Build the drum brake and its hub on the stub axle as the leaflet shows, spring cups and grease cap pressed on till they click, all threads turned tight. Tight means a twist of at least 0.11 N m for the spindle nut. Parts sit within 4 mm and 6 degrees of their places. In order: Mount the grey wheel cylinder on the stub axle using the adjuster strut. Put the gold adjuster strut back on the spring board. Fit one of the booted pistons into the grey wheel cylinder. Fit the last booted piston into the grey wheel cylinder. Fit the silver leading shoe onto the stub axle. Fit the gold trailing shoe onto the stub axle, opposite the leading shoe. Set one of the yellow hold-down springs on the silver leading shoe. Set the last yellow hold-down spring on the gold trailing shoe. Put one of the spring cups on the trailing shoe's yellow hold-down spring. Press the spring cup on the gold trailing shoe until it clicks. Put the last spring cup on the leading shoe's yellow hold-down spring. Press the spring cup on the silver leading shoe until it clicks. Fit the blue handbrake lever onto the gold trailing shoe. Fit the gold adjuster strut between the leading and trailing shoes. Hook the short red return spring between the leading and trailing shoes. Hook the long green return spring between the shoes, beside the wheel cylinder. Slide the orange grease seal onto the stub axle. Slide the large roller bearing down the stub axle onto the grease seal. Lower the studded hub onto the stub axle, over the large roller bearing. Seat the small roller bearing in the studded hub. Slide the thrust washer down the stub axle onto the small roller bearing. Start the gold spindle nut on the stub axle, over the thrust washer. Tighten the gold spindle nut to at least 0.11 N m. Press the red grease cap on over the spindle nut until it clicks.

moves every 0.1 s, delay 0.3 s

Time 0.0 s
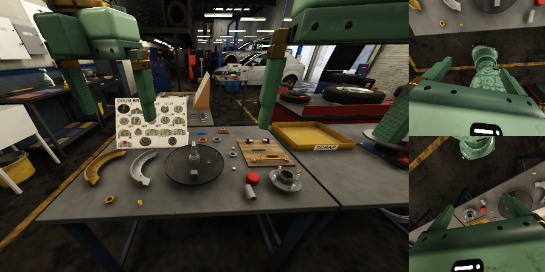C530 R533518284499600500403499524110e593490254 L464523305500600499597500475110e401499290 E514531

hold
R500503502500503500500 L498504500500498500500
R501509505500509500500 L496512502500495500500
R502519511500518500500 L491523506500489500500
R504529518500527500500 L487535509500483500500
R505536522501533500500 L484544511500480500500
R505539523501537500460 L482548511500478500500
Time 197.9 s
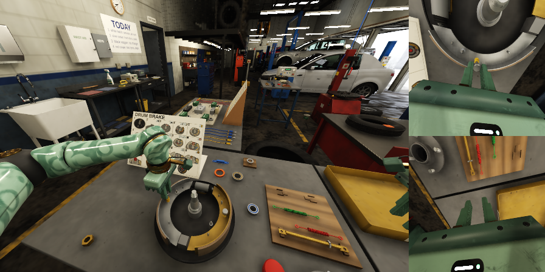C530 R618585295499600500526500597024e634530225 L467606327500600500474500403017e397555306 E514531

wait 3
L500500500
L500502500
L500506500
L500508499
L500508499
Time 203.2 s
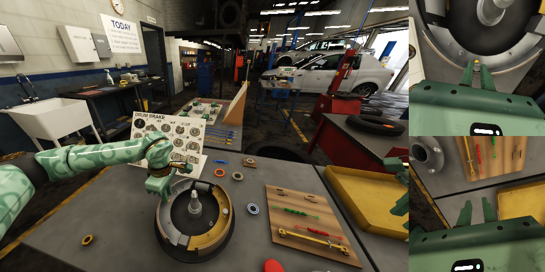C530 R618585295500600500526500597024e634530225 L467610327500600499474499403017e398557306 E514531

L500498500
L500497500
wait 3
L500496500501500500510
L500496500501500500507
hold
hold
L499501499
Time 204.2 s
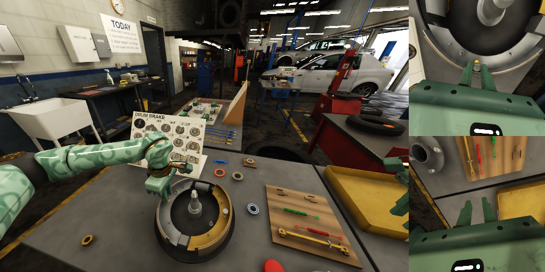C530 R618585294500600500526500597024e634530224 L467610327500600500474500403026e398557306 E514531

hold
hold
hold
L500494499
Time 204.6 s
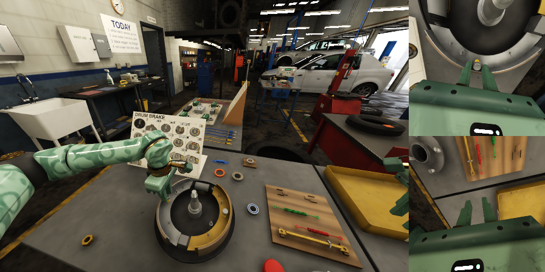C530 R618585295500600500526500597024e634530225 L467609327500600500474500403024e398557306 E514531

L499487500
L493482504
L485481510
L474489518
L465498525
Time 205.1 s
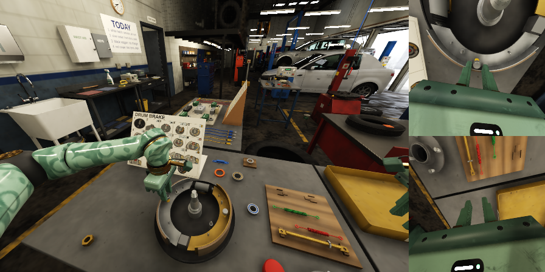C530 R618585295500600500526500597024e634530225 L467607327500600500474500403024e397555306 E514531

L461505527
L461508527
L470507520
L481505512
